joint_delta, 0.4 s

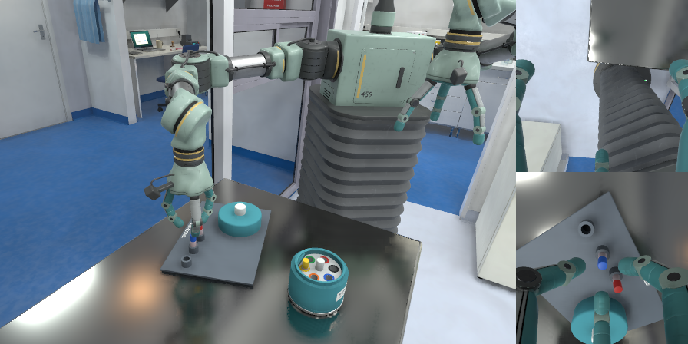R joints 80 72 -85 80 -124 102 -38, 460 -550 85, 0 0 -100, -97 -24 0, 40, tips 0 -28 146, 24 14 147, -24 14 146. L joints 109 7 -85 88 -112 121 -48, 451 -43 308, 0 0 -100, 0 -100 0, 142, tips 0 82 147, 71 -41 147, -71 -41 147. Torso joints 424. Base. Camera 1069 -500 517, -88 13 -45, 12 99 5

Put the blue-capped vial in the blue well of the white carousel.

R466496500497512453523490t500505500i496497500m504498500 L492501499506496495507500 T507 B500500500
